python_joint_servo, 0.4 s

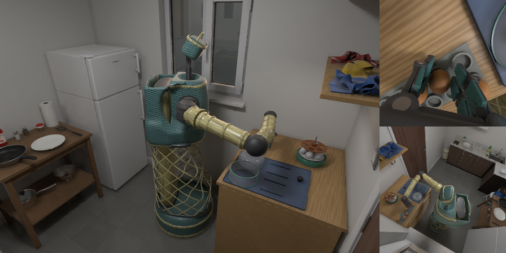R joints 87 40 86 117 85 85 148, 633 -65 49, 0 0 -100, -94 -34 0, 44. Torso joints 661. Base. Camera 320 -1563 956, -15 87 -47, 99 17 0
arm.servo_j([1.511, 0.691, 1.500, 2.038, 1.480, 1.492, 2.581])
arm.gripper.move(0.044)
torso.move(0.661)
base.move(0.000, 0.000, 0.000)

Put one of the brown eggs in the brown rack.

arm.servo_j([1.545, 0.705, 1.542, 1.987, 1.542, 1.529, 2.583])
arm.gripper.move(0.041)
torso.move(0.663)
